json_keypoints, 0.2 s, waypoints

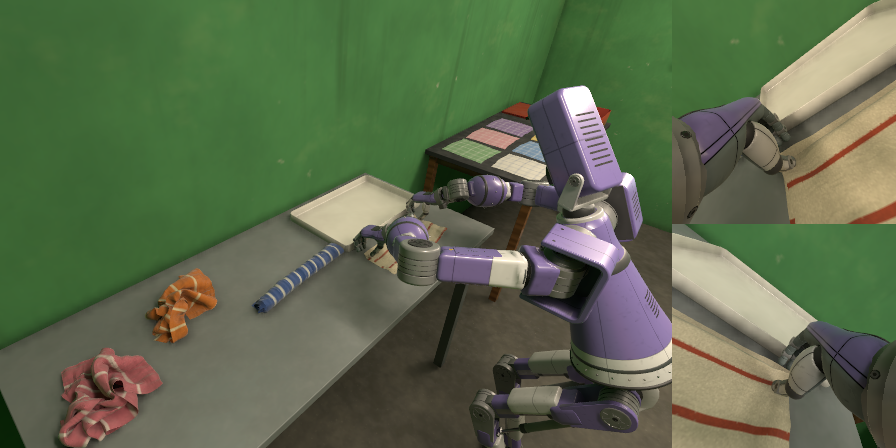R 632 -165 863, 21 0 -98, 98 0 21, 26, tips 15 26 124, 21 67 125, 4 68 125, -13 68 121. L 631 137 862, 21 0 -98, -98 0 -21, 25, tips 15 -27 125, 21 -67 126, 4 -67 125, -12 -68 122. Base. Camera 20 1061 1702, 53 -64 -56, -75 -66 5
{"right": {"points": [606.3, -165.4, 979.8, 609.1, -165.2, 857.7, 654.1, -165.2, 867.4], "thumb": [15.1, 26.3, 124.3], "index": [21.1, 67.3, 125.1], "middle": [3.8, 67.5, 125.1], "ring": [-12.9, 67.9, 121.2]}, "left": {"points": [605.4, 136.6, 979.7, 608.5, 136.9, 857.6, 653.0, 137.1, 867.2], "thumb": [14.8, -26.8, 124.5], "index": [21.2, -67.2, 125.6], "middle": [4.0, -67.4, 125.5], "ring": [-12.5, -68.0, 121.6]}, "base": [0.0, 0.0, 0.000]}

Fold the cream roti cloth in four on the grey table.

{"right": {"points": [607.5, -165.6, 987.4, 607.0, -165.4, 864.8, 655.8, -164.9, 874.8], "thumb": [15.1, 24.9, 124.3], "index": [21.1, 68.7, 125.1], "middle": [3.7, 69.5, 125.1], "ring": [-12.9, 69.9, 121.2]}, "left": {"points": [606.0, 137.4, 987.1, 606.8, 137.0, 864.7, 654.5, 136.8, 874.7], "thumb": [14.8, -24.3, 124.5], "index": [21.1, -68.0, 125.6], "middle": [4.0, -68.9, 125.5], "ring": [-12.5, -69.5, 121.6]}, "base": [0.0, 0.1, 0.000]}
